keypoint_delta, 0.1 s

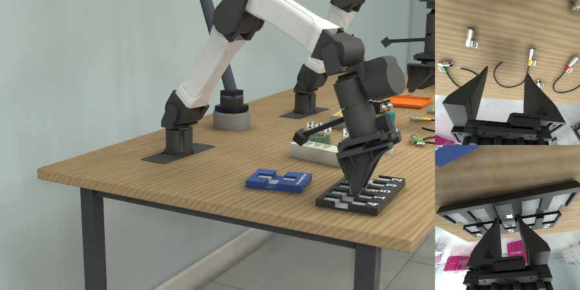R 259 374 1224, 31 93 -17, 46 1 89, 36. L 532 283 1832, 0 100 0, 59 0 81, 75. Camera 393, 0 24 97, 100 0 0

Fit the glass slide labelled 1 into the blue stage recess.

R500500500496500498500500506 L500500500
